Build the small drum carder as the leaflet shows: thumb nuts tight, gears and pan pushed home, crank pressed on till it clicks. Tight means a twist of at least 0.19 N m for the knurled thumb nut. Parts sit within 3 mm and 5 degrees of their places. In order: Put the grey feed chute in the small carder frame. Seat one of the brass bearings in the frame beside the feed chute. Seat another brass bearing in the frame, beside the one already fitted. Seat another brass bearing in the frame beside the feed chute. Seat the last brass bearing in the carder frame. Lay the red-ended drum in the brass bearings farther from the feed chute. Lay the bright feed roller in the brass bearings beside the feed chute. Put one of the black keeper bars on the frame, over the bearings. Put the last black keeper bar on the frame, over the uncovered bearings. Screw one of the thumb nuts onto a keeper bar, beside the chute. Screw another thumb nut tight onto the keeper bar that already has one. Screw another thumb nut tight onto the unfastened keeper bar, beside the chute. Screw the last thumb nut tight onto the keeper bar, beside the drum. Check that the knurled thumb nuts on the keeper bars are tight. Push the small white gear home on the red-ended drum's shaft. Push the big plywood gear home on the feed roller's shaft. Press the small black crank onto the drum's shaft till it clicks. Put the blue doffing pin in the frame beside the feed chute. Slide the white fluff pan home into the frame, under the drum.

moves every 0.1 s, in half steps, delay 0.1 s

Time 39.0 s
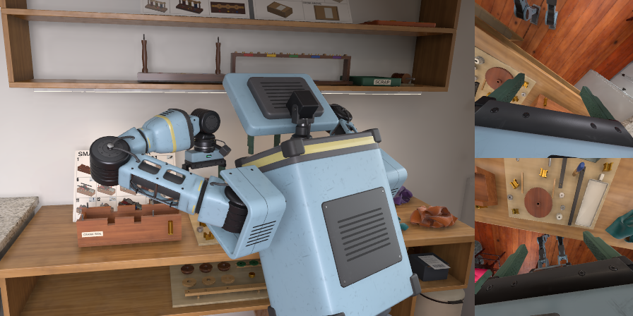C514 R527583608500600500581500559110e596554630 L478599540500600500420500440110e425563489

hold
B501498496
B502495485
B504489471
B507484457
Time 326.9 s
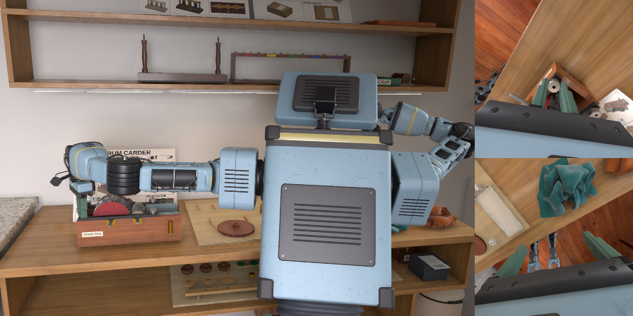C514 R624598614500600500600500491110e692562581 L370635574500600501447499585023e424582518

L498500500500606502500
L498500500498604502500
L498500500498580502500
L498500500500540500500
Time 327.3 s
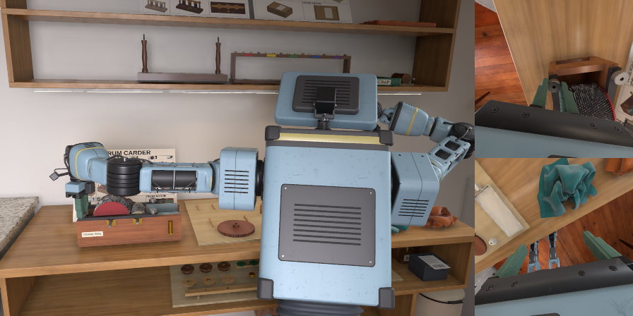C514 R624598614500600500600500491110e692562581 L370635573500600501523499597023e424582518

L498500500500510500500
hold
hold
L498500500500498500515
L498500500500498500508
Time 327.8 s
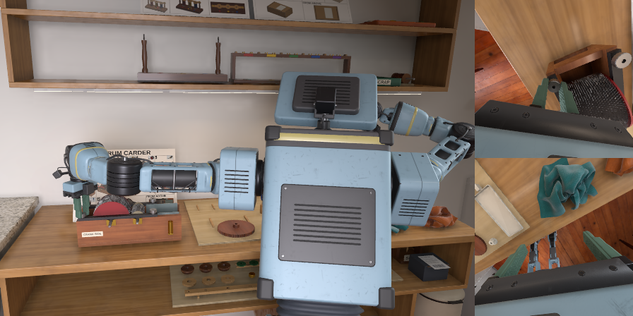C514 R624598614500600500600500491110e692562581 L370635573500600501540499592023e424582518

hold
hold
L500500500500480500500
L500500500500444500500
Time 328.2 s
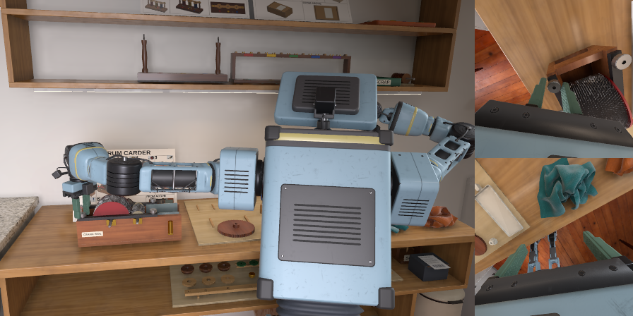C514 R624598614500600500600500491110e692562581 L370635573500600501539499592031e424582518

L500500500500418500500e500504500
L502500500500408500500
L500500500500410500500
L500500500502408500500
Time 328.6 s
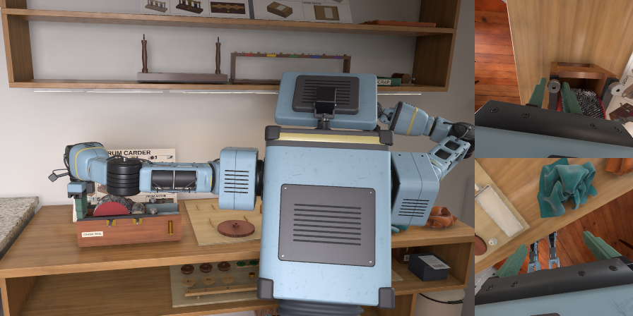C514 R624598614500600500600500491110e692562581 L370635573500600501495499600031e424582519

L500500500502410500500
L500500500500408500500
L500500500500408498500e500504502
L500500500502410498500
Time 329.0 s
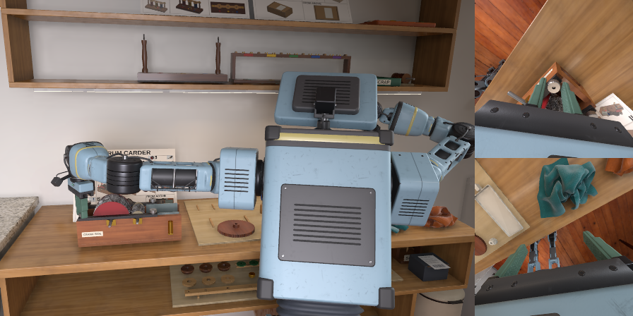C514 R624598614500600500600500491110e692562581 L370635573499600501433499574031e424581519

L500500500502430500500
L500500500500466500500
hold
hold
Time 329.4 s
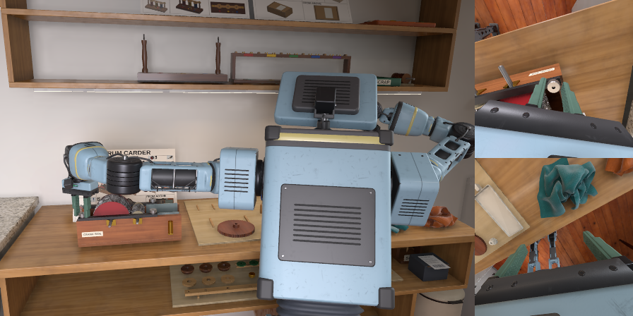C514 R624598614500600500600500491110e692562581 L370635573500600501403499524031e424581519

L500500500500502500489
hold
hold
hold
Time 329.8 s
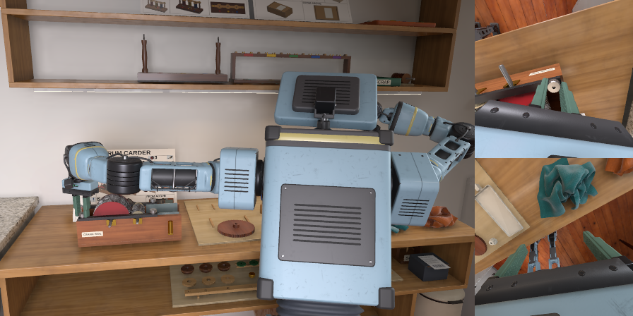C514 R624598614500600500600500491110e692562581 L370635574500600501403500525024e424581519

L500500500500516500490
L500500500500548500490
L500500500498570502490
L498500500498576502500
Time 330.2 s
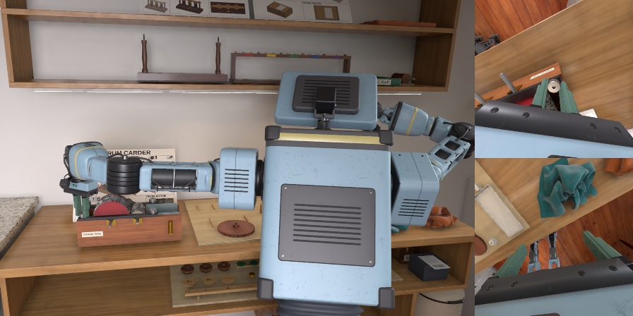C514 R624598614500600500600500491110e692562581 L370635574500600501412499547023e424581519

L498500500500566500500
L498500500500554500500e500508498
L498500500500544500500
L498500500500542502500
